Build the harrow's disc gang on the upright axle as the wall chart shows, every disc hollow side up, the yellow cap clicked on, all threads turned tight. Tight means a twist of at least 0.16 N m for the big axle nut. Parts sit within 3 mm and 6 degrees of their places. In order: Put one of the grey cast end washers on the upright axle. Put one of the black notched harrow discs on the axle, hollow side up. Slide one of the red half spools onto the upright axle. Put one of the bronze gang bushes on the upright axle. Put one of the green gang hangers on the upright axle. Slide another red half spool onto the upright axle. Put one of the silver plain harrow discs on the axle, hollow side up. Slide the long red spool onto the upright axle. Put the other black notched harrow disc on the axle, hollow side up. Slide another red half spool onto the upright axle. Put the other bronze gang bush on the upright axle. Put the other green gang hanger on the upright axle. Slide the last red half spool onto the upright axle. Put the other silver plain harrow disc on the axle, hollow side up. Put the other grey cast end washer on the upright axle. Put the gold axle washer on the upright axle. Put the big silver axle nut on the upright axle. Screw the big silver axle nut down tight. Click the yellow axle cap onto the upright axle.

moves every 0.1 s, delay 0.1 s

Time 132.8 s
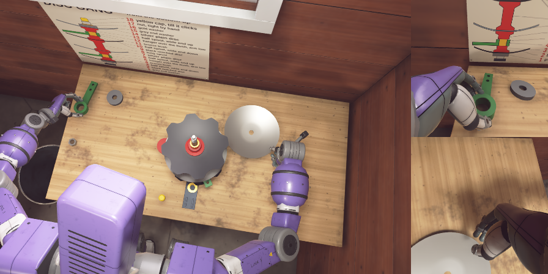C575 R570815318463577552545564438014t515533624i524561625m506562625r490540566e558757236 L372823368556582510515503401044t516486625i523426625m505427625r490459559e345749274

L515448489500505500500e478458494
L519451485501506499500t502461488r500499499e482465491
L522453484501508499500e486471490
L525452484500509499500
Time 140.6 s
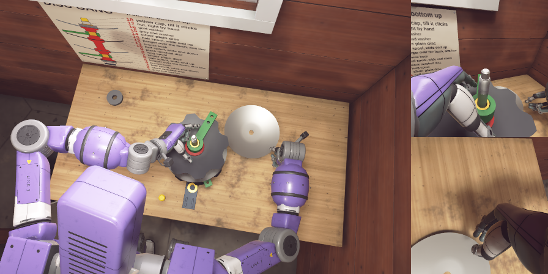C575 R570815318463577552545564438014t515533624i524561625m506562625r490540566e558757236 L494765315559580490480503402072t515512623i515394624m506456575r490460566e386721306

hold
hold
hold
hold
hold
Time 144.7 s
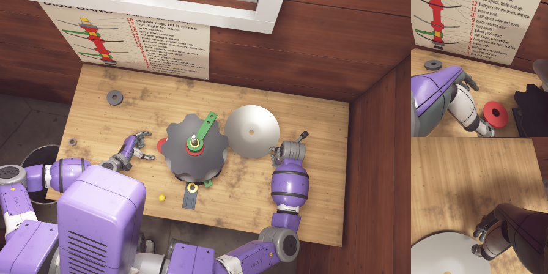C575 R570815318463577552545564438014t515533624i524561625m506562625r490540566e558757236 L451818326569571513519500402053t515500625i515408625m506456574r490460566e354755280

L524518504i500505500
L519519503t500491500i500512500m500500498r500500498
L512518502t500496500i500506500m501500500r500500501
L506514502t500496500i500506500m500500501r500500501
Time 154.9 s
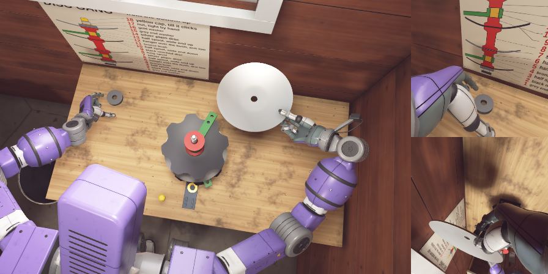C575 R556729327418487555489599507003t517547622i524565625m507566625r490543556e563743241 L402811366548581533557500418057t515502624i515404625m506456574r490459566e346739282

R464497481502497503500 L476522514500491501500
R465502481 L482515511500493502500
R467502481502498503500 L489509506500495501500
R467503481502498503500 L495505502
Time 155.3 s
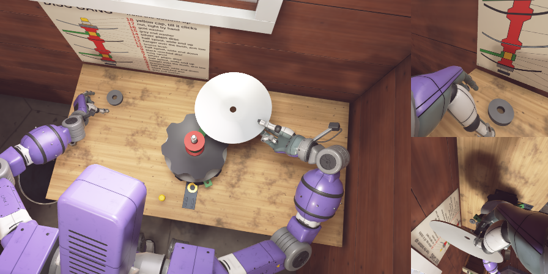C575 R540729319416487552488599506003t517547622i524565625m507566625r490543556e563750231 L394818371543582538566500424057t515502624i515404625m506456574r490459566e349743283

R465503481502498503500
R465503482502498502500
R466502482502497502500
R467502482
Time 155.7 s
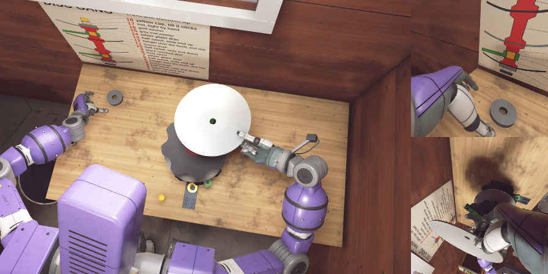C575 R527731311415487550489599506003t517547622i524564625m507566625r490543556e563754225 L394819371543582538566500425057t515502624i515404625m506456574r490459566e349743283

R469502483502498503500
R476501487e491515493
R484500492
R492499496
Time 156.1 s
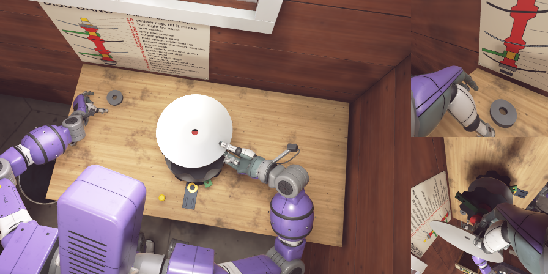C575 R515732305414487549488599506003t517547622i524564625m507566625r490543556e561758221 L394818371543582538566500425057t515502624i515404625m506456574r490459566e349743283

hold
R500498500502499503500
R500499500502499504500
R500499500502500504500
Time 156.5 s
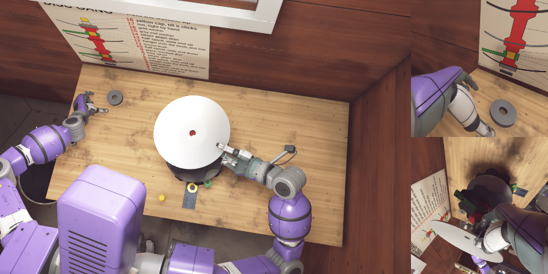C575 R514732304413486548487599506003t517547622i524564625m507566625r490543556e560759220 L394819371543582538566500425057t515502624i515404625m506456574r490459566e349743283

hold
R499497500502500503500
hold
R499498500502500503500
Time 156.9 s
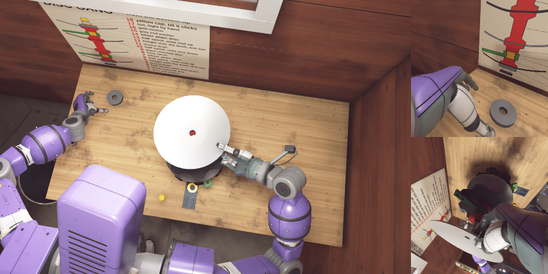C575 R514732304414485548486599507003t517547622i524564625m507566625r490543556e560760220 L394818371543582538566500425057t515502624i515404625m506456574r490459566e349743283

R499497500
hold
hold
R499498499
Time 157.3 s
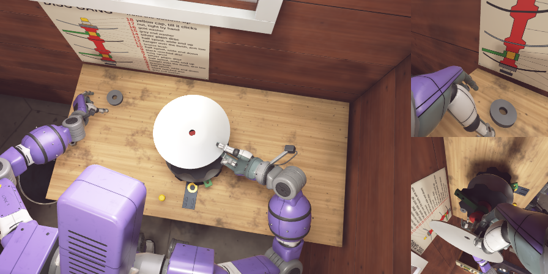C575 R514732304414485548486599507003t517547622i524564625m507566625r490543556e560760220 L394818371543582538566500425057t515502624i515404625m506456574r490459566e349743283

hold
hold
R501501498502500503500
R503505495503500504500
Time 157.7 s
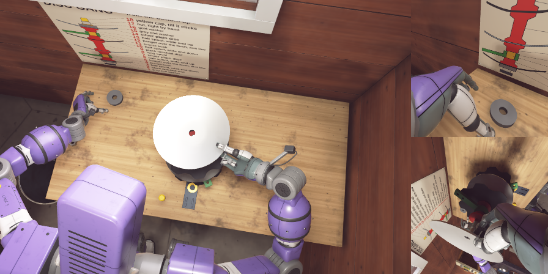C575 R514732304414484548486599507003t517547622i524564625m507566625r490543556e560760220 L394818371543582538566500425057t515502624i515404625m506456574r490459566e349743283

R503507495
R501508497502500504500
R499509499
R499509500
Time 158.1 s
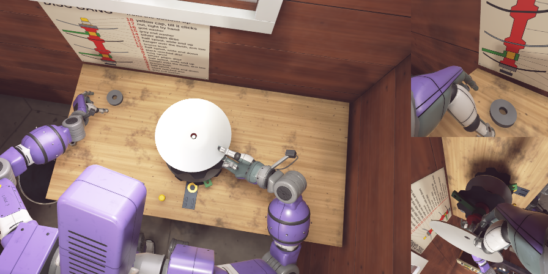C575 R515737302414482548484598508003t517547622i524564625m507566625r490543556e557764216 L394818371543582538566500425057t515502624i515404625m506456574r490459566e349743283

R499508500
R499507500
R499506500
R499505500
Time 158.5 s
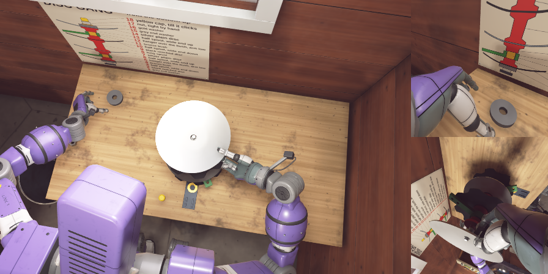C575 R515740302414482548484598508003t517547622i524564625m507566625r490543556e556765215 L394818371543582538566500425057t515502624i515404625m506456574r490459566e349743283

R499503500
hold
hold
R500504500502500504500 L505503505
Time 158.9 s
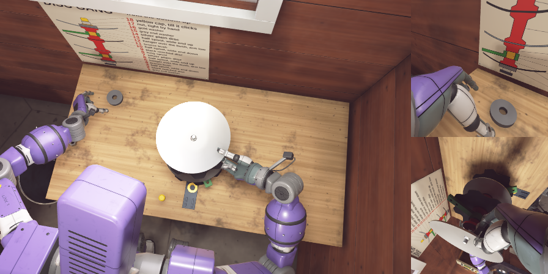C575 R515742302414482548484598508003t517547622i524564625m507566625r490543556e555766214 L394818371543582538566500425057t515502624i515404625m506456574r490459566e349743283

R500510500 L512508510t500497500i500503500
R501512500499500499500 L518513515t500496501i500504501
R500510500497500493500 L521516517t501483501i501517501m500500498r500500498
R499508500495500490500 L519518515500500501500t500497500i500503500m499500500r500501500
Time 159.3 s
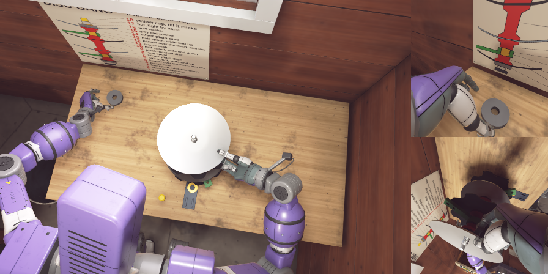C575 R515747302414486548487599506003t517548622i524564625m507566625r490543556e554767213 L400823377544582538566500425052t515499625i515408626m506456574r490459566e355746286

R500506500495500489500 L514519511t500492500i500509500m500500498r500500499e525510511
R500504499496500491500 L509517508500500500500t500505499i500496499m500500501r500500501e520509508
R500504499496500491500t501519489i498487496m499488495 L505513505t500499499i500502499
R500503500497500494500t500506497i499496499m499497499 L502509501t500497500i500503500
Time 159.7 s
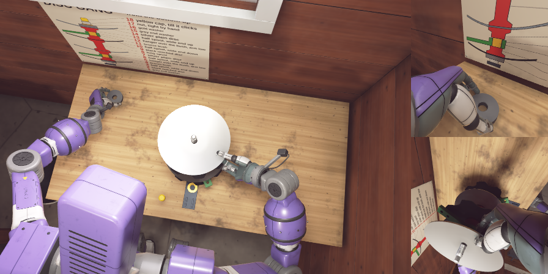C575 R515750302413503549503600499000t517549621i524563625m507564624r490543556e559761214 L405830381543582537566500424044t515494625i515414626m506456573r490460565e366751291

Rt500499500i500501500m500502500 Lt500491500i500508500m500500499r500500499
Rt500498500i500502500m500503500 Lt500489500i501511500m500500497r500500497
Rt501498500i500502500m501504500 Lt500488499i501511499
R500501500t500498500i500503500m500504500 Lt500487499i501512499m500500497r500500497
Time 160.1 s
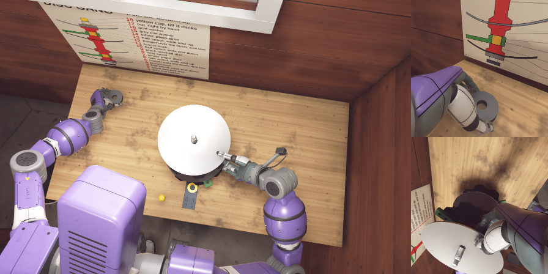C575 R515751302413507548506600497004t516546621i524565625m507566624r490543556e561759215 L405832381543582538566500425042t516493625i516416626m506456572r490460563e368753291

Rt500492501i500505500m500505500r500499502 Lt499485499i500513499m500500498r500499498
Rt499483502i500503500m499503501r500499505 Lt500483499i501515499m500500498
Rt499483502i500501500m499501501r500499505 Lt500482499i501516499m500500498r500499499
Rt499488502i500498500m499498501r500499505 Lt500481499i501518498r500500499
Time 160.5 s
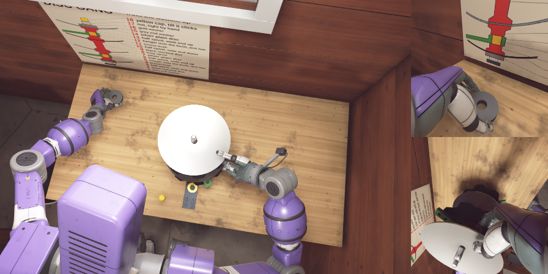C575 R515751302413507548506600497019t516536623i524569625m507570625r490542559e561759215 L405832381543582538566500425041t516493624i516417625m506456569r490459561e368753291

Rm500497500r500499505 Lt500480499i501519498
R500501501i500498500m500497500r500499504 Lt500479498i501520497m500500499r500500498
Rr500499503 Lt500478498i501521497m500500498
Lt500477497i501522497
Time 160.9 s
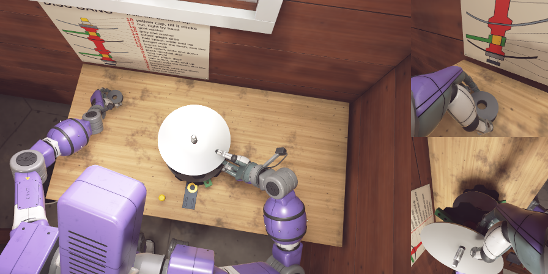C575 R515751303413507548506600497025t515527624i524567625m506567625r490541565e561759215 L405832381543582538566500425041t516492624i516417625m506456568r490459560e368753291

R501500500 Lt501475497i502523497r500499499
Lt501474497i502524497m500499498r500499499
Lt501473496i502525496r500499498
Re502496498 Lt501472496i502527495m500499498
Re510483492 Lt501471496m500500498r500500498
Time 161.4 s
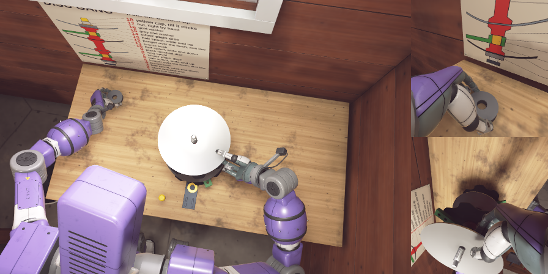C575 R515751302413507548506600497025t515527624i524567625m506567625r490540566e561759215 L405832381543582538566500425041t516492624i515417625m506455565r490457558e368753291

Re516471487 Lt501472496
Re516467487 Lt501473497i502525496
Re514466489 Lt501474497i502524496r500499499
Re513465490 Lt501475497
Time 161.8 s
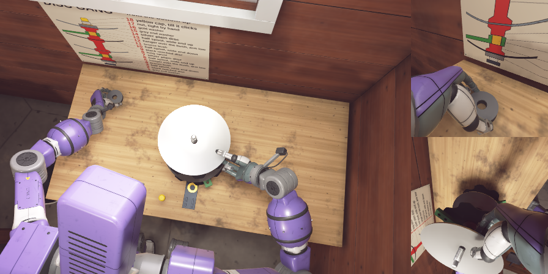C575 R515751303413507548506600497025t515527624i524567625m506567625r490540566e566749211 L405832381543582538566500425041t516492624i515417625m506455563r490458556e368753291

Re511466492 Li502523497
hold
Re502492499
hold
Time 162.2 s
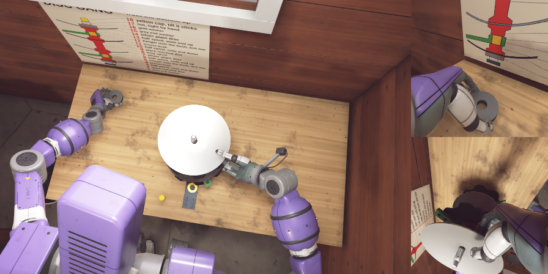C575 R515751302413507548506600497025t515527624i524567625m506567625r490540566e570736208 L405832381543582538566500425041t516492625i516417625m506455563r490457556e368753291

hold
R508500496 L500492500t500473496i502526495
R517498491t500497500i500503500m500503500 L501482500t500471496i502528495
R525495486t500491500i500509500m500509500 L503467500t502471496
